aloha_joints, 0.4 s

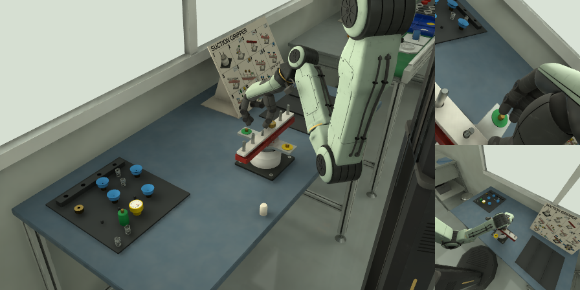R joints 66 -1 124 30 -99 -45, 339 -311 148, -1 0 -100, 98 -18 -1, 36, tips 25 29 148, 31 84 150, 8 84 150, -13 49 79. Torso joints 737. Base. Camera 202 921 916, 18 -80 -57, -98 -21 -1
[1.160, -0.015, 2.162, 0.530, -1.733, -0.782, 0.31, 0.025, 0.029, 0.148, 0.031, 0.084, 0.150, 0.008, 0.084, 0.150, -0.013, 0.049, 0.079, 0.737, 0.000, 0.000, 0.000]

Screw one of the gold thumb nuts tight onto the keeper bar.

[1.254, 0.010, 2.134, 0.572, -1.765, -0.857, 0.31, 0.016, 0.029, 0.148, 0.031, 0.084, 0.149, 0.008, 0.084, 0.149, -0.014, 0.049, 0.079, 0.737, 0.000, 0.000, 0.000]
